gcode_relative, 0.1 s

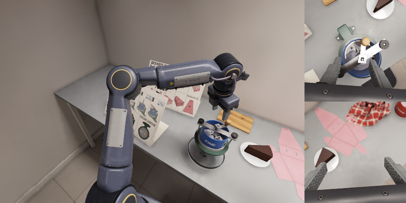R 518 -305 327, 41 -29 -87, -57 -82 0, 110. L 531 48 301, 21 -16 -96, -59 -81 0, 52. Base. Head 35 42. Camera 42 48 721, 61 43 -67, 57 -82 0

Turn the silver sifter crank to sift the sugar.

T1 G91 G1 X-0.4 Y-0.2 Z0.1 A0.0 B0.0 C0.0 S109.6
T2 G91 G1 X12.1 Y-1.1 Z-4.9 A2.4 B3.3 C0.2 S12.1
